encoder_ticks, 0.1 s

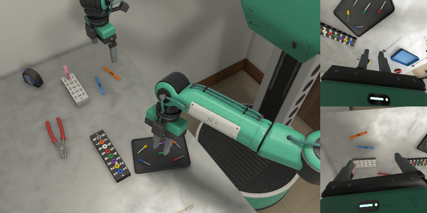R joints 49 56 -39 107 -108 110 -142, 551 -377 1019, 0 0 -100, 0 100 0, 110. L joints 79 18 -87 93 62 -92 87, 627 22 969, 27 11 -96, -22 97 5, 26. Torso joints 691. Camera 937 394 1809, -38 -46 -80, -77 64 0
2606,2683,1606,3261,824,3299,428,110,2941,2249,1058,3102,2755,1001,3036,26,691

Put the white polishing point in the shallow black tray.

2605,2683,1607,3261,825,3299,428,110,2930,2160,1005,3009,2656,1028,3126,26,691
